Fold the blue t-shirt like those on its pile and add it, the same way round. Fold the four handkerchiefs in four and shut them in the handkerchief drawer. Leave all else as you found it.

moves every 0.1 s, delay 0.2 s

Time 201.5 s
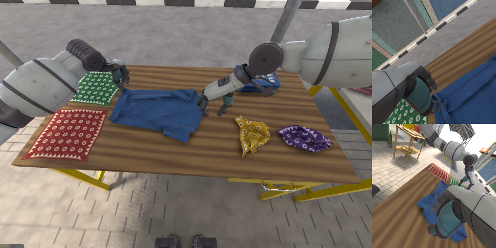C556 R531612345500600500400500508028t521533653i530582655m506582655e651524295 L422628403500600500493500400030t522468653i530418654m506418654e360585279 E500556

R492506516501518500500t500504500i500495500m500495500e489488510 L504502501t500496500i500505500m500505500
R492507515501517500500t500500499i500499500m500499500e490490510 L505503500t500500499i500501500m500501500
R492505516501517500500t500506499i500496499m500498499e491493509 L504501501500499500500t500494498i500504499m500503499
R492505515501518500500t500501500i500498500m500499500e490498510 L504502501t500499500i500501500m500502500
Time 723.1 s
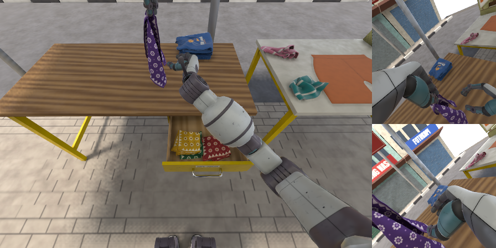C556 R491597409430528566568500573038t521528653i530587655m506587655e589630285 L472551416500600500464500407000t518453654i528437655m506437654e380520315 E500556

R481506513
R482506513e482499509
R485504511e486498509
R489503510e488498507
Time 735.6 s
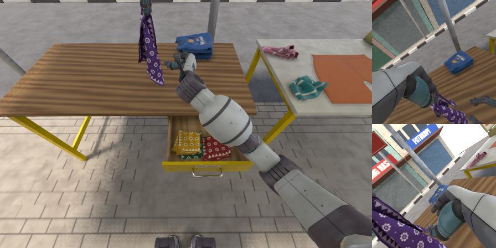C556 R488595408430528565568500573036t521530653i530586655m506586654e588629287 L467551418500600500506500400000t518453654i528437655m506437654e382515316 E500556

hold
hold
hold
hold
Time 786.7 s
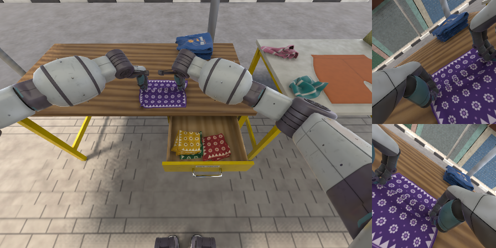C556 R497637409500600500496500600000t522556650i529568653m506569653e595590320 L445639408500600500499500400000t521443650i531432654m507436651e366571296 E500556

R500489500e502492504 L500490500
R500489500 L500489499
R500488500 L500488500e498492502
R500488500 L500487500
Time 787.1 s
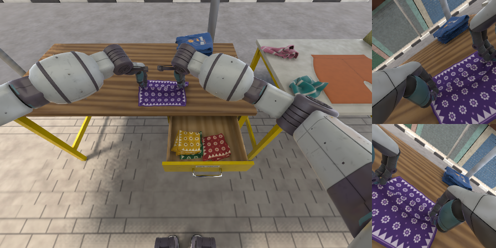C556 R497632409500600499496501600000t522556650i529568653m506569653e595588321 L445634409500600500499500400000t521443650i531432654m507436651e366570297 E500556

R500488500 L500487500
R500488500 L500489500
R500488500 L500488500
R500489500 L500488500
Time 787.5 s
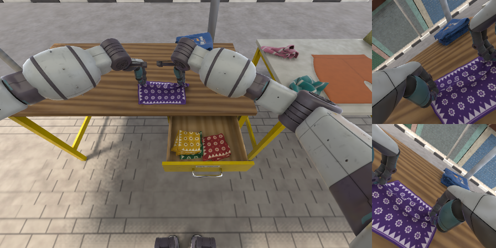C556 R497627409500600499496501600000t522556650i529568653m506569653e596586322 L445629408500600500499500400000t521443650i531432654m507436651e365567297 E500556

R500487499 L500486499
R500484498 L500485498
R500483497 L500484497
R500484497e502491503 L500484496
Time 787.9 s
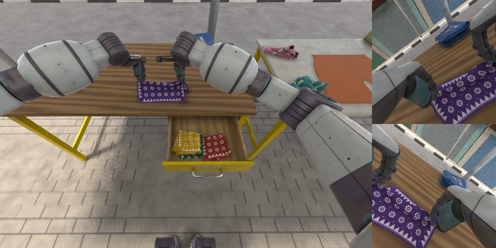C556 R497622409500600499496501600000t522556650i529568653m506569653e596584322 L445624408500600500499500400000t521443650i531432654m507436651e365565297 E500556

R500485497e502490503 L501484496
R500485496 L500485496t500509504i499499501m499495504
R500490497 L500491497t500506504i499503501m499499504
hold
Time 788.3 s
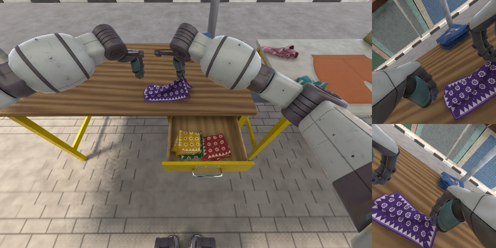C556 R497615408500600500496500600000t522556650i529568653m506569653e596581324 L445617407500600500499500400000t521443650i531432654m507436651e364563297 E500556

Lt501495499i500506498m500502499
Lt502487496i500510496m501505497
R500500500 Lt502485495i499511496m501505498
Lt503479492i499516494m500507497
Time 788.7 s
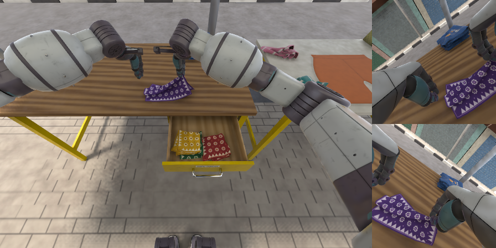C556 R497613407500600499496501600000t522556650i529568653m506569653e597580324 L445615406500600500499500400000t521449653i530434655m506435655e363562296 E500556

Lt502490496i499509497m500503499
Lt501499499i500503499m499500500
Lt500502500i500501500m500499501
hold
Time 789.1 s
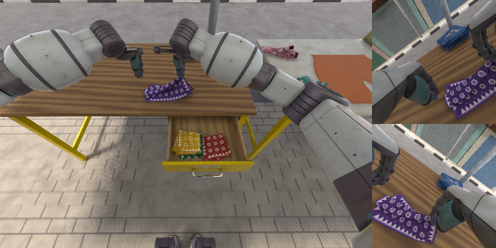C556 R497613407500600499496501600000t522556650i529568653m506569653e597580324 L445615406500600500499500400000t520446653i531435655m506437654e363562296 E500556

Lt501499499
hold
Lt501498499i500502499m500501499
Lt501497499
hold
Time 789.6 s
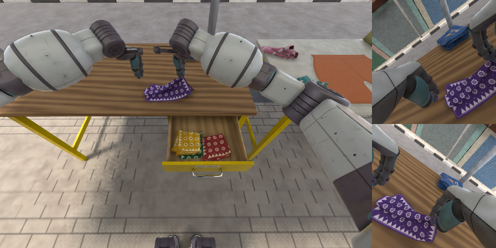C556 R497613407500600499496501600000t522556650i529568653m506569653e597580324 L445615406500600500499500400000t520449652i531434655m506436655e363562296 E500556

Li499502499
hold
hold
hold
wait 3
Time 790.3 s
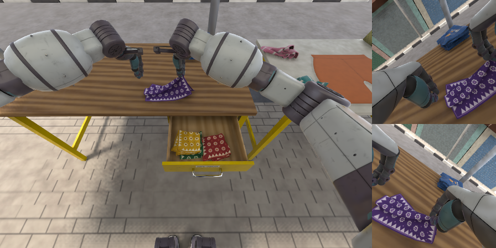C556 R497613407500600499496501600000t522556650i529568653m506569653e597580324 L445615406500600500499500400000t520449652i530435655m506437654e363562296 E500556

hold
hold
hold
hold
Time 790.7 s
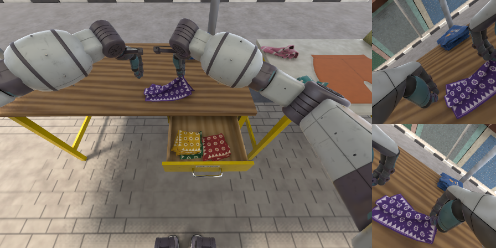C556 R497613407500600499496501600000t522556650i529568653m506569653e597580324 L445615406500600500499500400000t520449652i530435655m506437654e363562296 E500556

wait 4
Li500502499
hold
hold
hold
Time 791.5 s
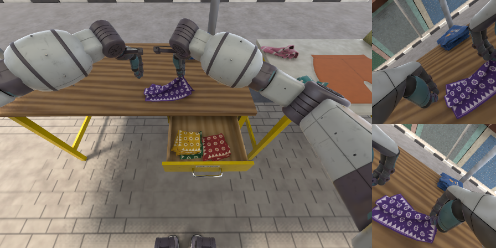C556 R497613407500600499496501600000t522556650i529568653m506569653e597580324 L445615406500600500499500400000t520449652i530435655m506437654e363562296 E500556

hold
hold
hold
hold
Li500501500
hold
hold
Li500502499
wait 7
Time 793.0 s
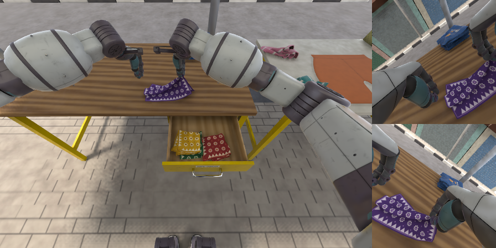C556 R497613407500600499496501600000t522556650i529568653m506569653e597580324 L445615406500600500499500400000t520448652i531434655m506437654e363562296 E500556

hold
hold
hold
hold
